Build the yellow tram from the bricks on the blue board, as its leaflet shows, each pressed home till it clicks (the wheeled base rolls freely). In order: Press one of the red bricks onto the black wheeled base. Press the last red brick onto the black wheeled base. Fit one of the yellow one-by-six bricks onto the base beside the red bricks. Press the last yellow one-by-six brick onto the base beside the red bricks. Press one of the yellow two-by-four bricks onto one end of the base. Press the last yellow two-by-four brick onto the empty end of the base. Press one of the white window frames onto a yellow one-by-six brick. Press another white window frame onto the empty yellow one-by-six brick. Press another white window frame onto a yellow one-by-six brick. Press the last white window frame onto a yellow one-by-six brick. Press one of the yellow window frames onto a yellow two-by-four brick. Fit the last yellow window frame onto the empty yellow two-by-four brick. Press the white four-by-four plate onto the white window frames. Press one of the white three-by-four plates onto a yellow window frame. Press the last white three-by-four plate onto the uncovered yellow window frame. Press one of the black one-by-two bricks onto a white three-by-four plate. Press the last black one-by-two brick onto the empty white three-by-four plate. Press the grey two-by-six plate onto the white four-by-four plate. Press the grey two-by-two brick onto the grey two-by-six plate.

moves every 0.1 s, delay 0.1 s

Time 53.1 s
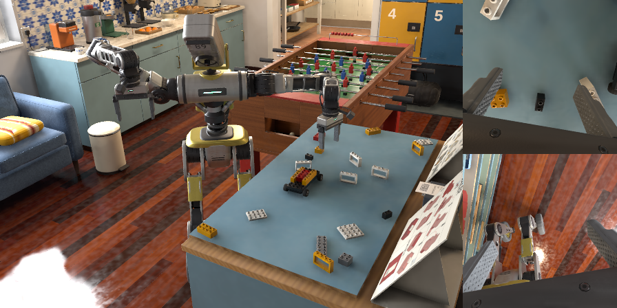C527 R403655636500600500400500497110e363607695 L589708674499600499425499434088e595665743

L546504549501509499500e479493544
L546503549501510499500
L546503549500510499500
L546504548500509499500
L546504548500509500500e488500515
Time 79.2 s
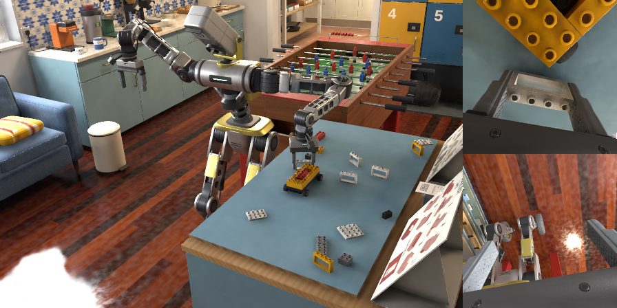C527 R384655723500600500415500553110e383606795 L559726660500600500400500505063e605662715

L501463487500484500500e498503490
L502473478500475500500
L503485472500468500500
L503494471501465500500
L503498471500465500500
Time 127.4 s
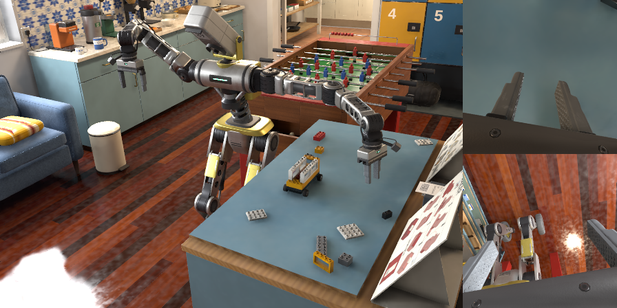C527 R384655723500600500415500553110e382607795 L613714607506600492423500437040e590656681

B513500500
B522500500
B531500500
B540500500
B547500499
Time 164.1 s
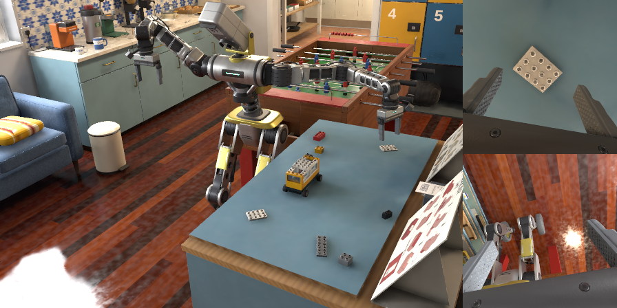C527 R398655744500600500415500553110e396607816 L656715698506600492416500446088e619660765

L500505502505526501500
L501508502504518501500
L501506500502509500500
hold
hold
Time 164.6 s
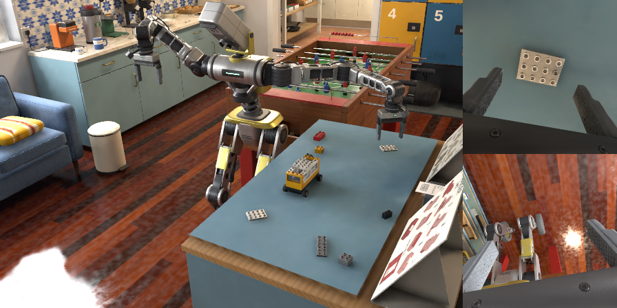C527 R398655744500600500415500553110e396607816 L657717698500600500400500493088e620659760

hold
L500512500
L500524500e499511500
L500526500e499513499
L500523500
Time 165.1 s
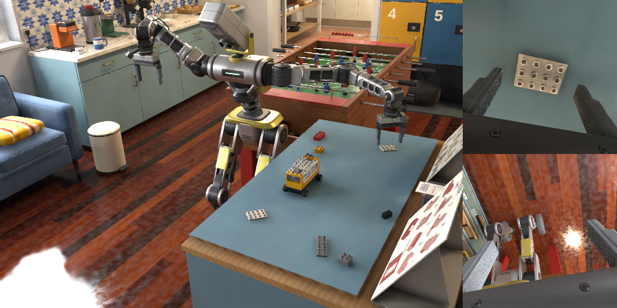C527 R398655744500600500415500553110e396607816 L657724698501600500400501492088e619661760

L500515500
L500506500
L500501500
hold
L500500500500500500460
L500500500500500500460
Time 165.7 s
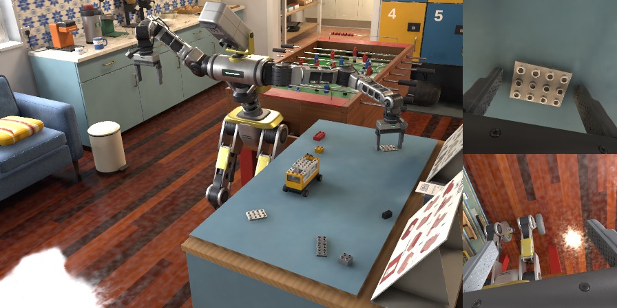C527 R398655744500600500415500553110e396607816 L657729698501600500400501492088e619664759

L500500500500500500460
L500500500500500501460
L500500500500500500490
L500500500500500500490
L500500501500500500490
hold
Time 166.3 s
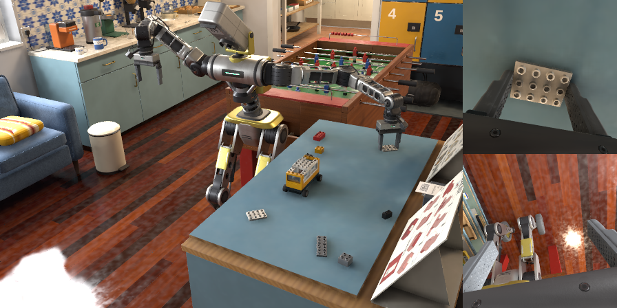C527 R398655744500600500415500553110e396607816 L657730698500600500400500492063e619664759

hold
hold
hold
L495486496500501500500
L487472491500503500500
L473469483500505500500e501491499
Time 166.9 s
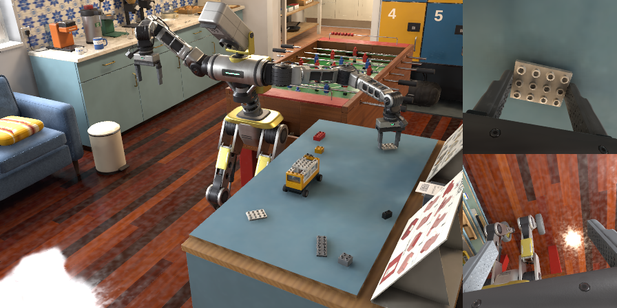C527 R398655744500600500415500553110e396607816 L655725697500600500400500494063e619663760

L460473474500508500500e501493495
L451479467500510500500e502494487
L446484464500511501500e502497480
L445488464500511501500e502499474
L445489464500511501500e501498468
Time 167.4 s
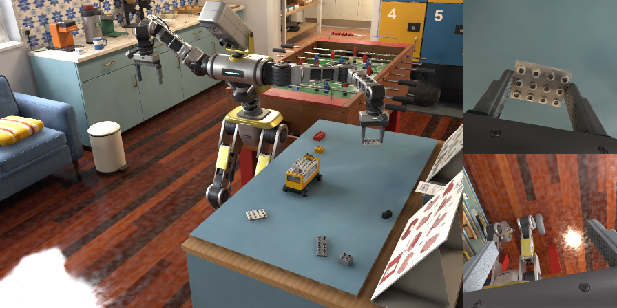C527 R398655744500600500415500553110e396606816 L630713681501600500401501511063e620659754

L445489463500511500500e500496463
L445489463500512500500e497495460
L445489464500512501500e494498457
L445488463500511501500e490498454
L445489464500511500500e485498450
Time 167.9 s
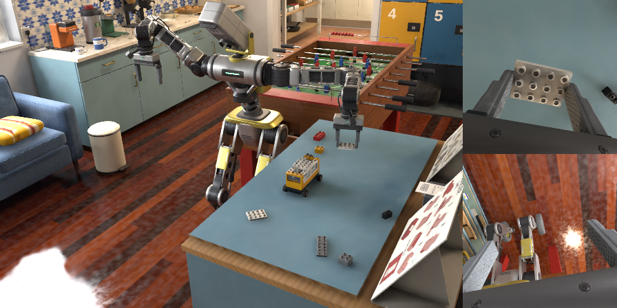C527 R398655744500600500415500553110e396607816 L599707661500600500405500533063e619657733

L445489464500511500500
L447490465500511500500
L450493466500510500500
L459497473499508500500
L471501482499506500500
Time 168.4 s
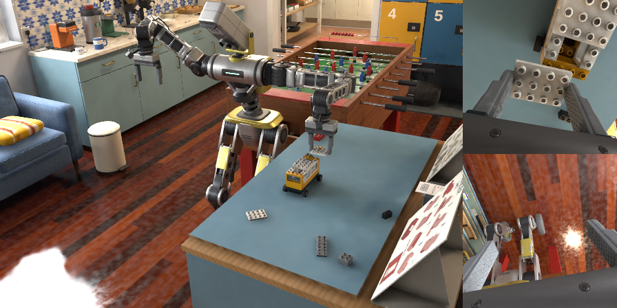C527 R398655744500600500415500553110e396607816 L570702642501600501414500551063e607655706

L486502491
L496501497
hold
hold
hold
L496500504
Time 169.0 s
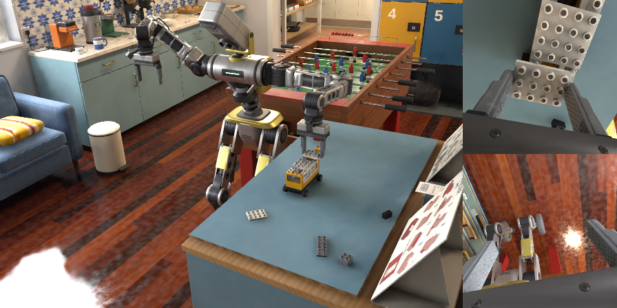C527 R398655744500600500415500553110e396607816 L564702639500600500416501554063e602655700

L492501507
L493507505
L497512502
L499509500
hold
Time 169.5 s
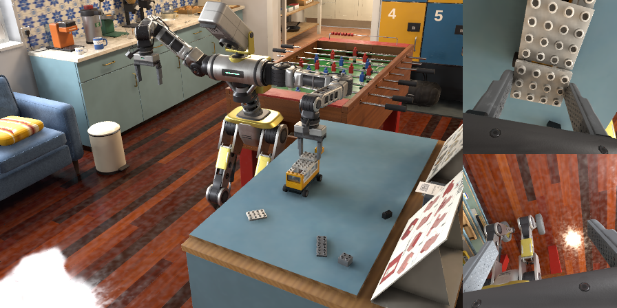C527 R398655744500600500415500553110e396607816 L562706641501600500416501554063e602655700

hold
L500501500
hold
L500502500
L500504500
L500505500
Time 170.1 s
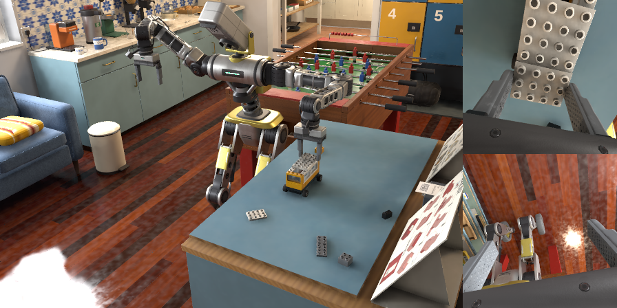C527 R398655744500600500415500553110e396607816 L562706641500600500416500554063e602656700

L500505500
hold
hold
hold
L501503500
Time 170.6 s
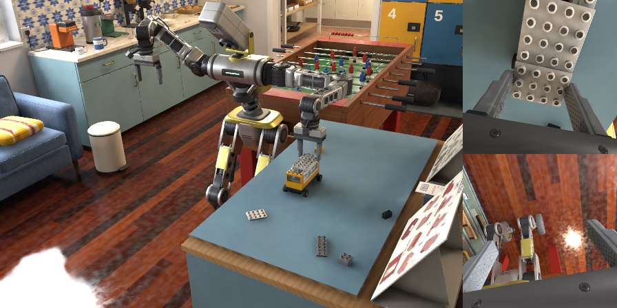C527 R398655745500600500415500553110e396607816 L562706641500600499416501554063e602656700

L501501500
hold
L500500500501500500510
L500500500501500500508
hold
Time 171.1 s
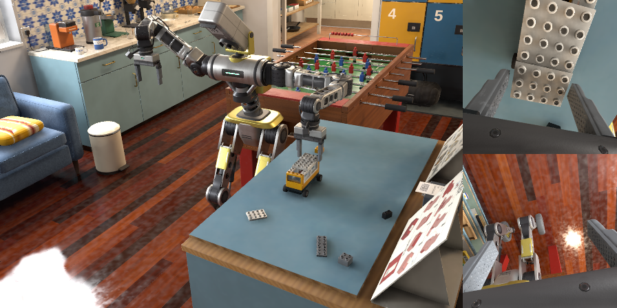C527 R398655744500600500415500553110e396607816 L562706641501600500416500554073e602656700

L500500500
L500499500
L500492500
L500485500499500501500
L500489500
hold
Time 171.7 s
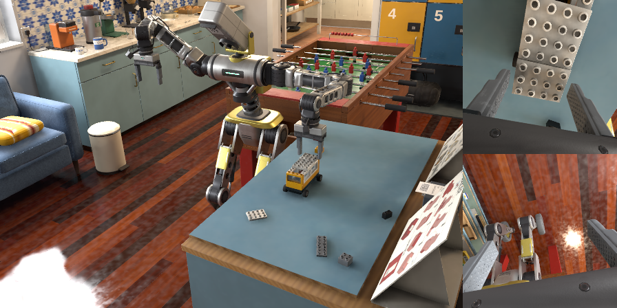C527 R398655744500600500415500553110e396607816 L562703640500600500416500554071e602655700

L500500500
L500500500500500500467
hold
hold
hold
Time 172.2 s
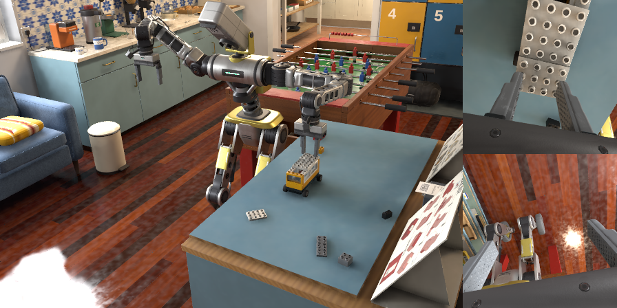C527 R398655744500600500415500553110e396607816 L562702641500600500416500554038e602655700

hold
L500503500
L500506500
L500508500
L500510500
L500515500
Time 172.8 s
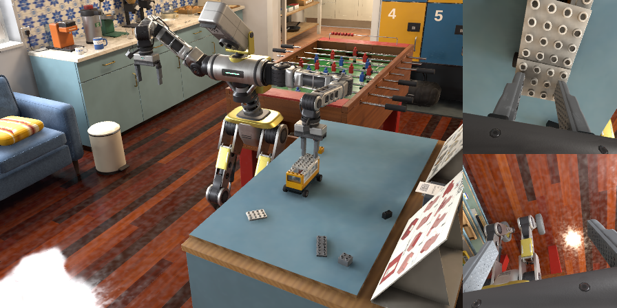C527 R398655745500600500415500553110e396607816 L562704640499600499416500554038e602655700

L500521501
L501519501
hold
hold
hold
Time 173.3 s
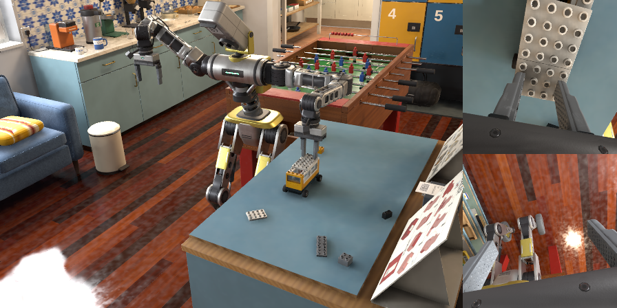C527 R397656745500600500415500553110e396607816 L561705640499600498416500554037e603655700

L501517502
L501505502
L500490501502499499500
L493475498501493500500
L486467496500485500540
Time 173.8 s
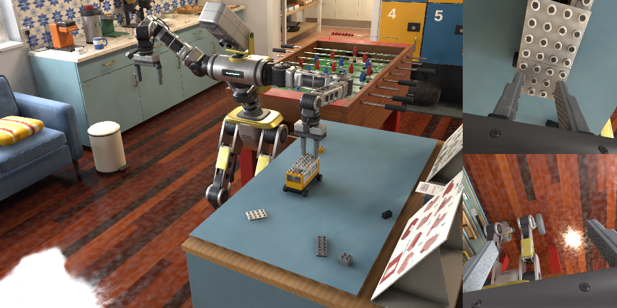C527 R398656744500600500415500553110e396607816 L561702640500600500415500552038e602656700

L478480494500476500540
L471497491500469500540e482495484
L469509490500466500540e481495483
L470512491500467500540
L476512493500473500540
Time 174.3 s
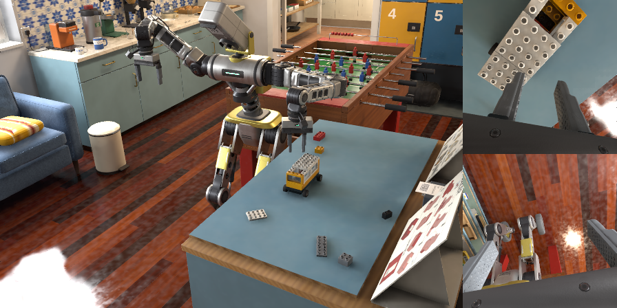C527 R398655744500600500415500553110e396607816 L547697636500600500400500502038e594653692

L483509495500481500540
L491505497500490500512
hold
hold
hold
hold
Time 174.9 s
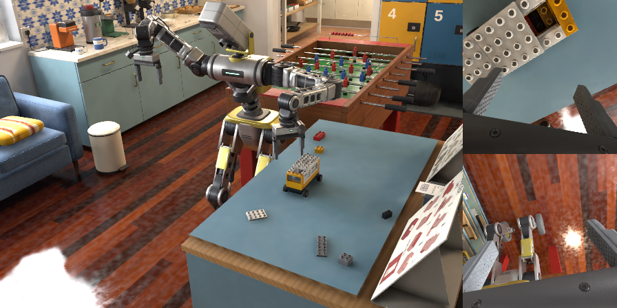C527 R398655744500600500415500553110e396607816 L541700635500600500402500479088e589654688

hold
B504500500
B513500500
L500501499500499500500 B525500499
L499501499 B537500499
L499501499500500500500 B547500499
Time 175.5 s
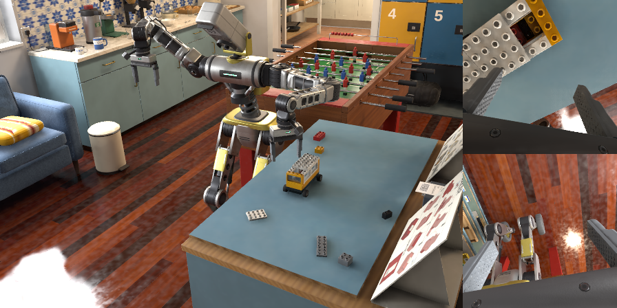C527 R394655738500600500415500553110e393607812 L537700628500600500402500478088e586654683

B555500499
B560500499
B562500499
B560500499
B555500499
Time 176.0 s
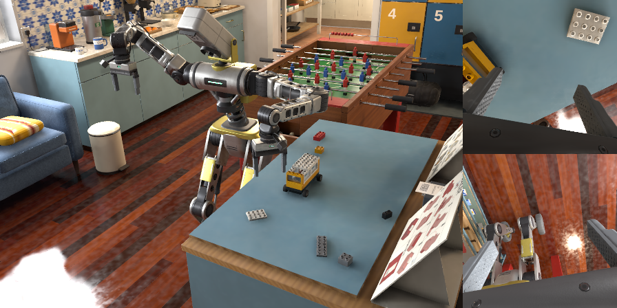C527 R377655711500600500415500553110e377607786 L519700601500600500402500479088e569654657

B548500499
B539500499
B528500499
B515500499
hold
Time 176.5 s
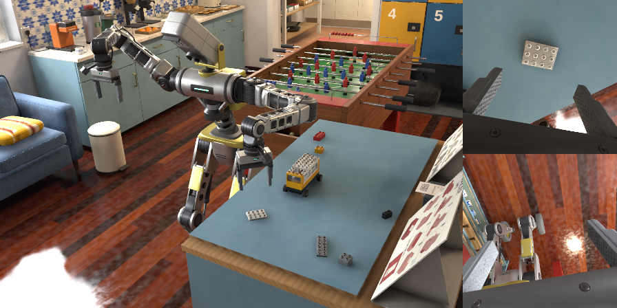C527 R364656693500600500416500553110e364607766 L507700582500600500402500479088e556654636

hold
hold
hold
hold
hold
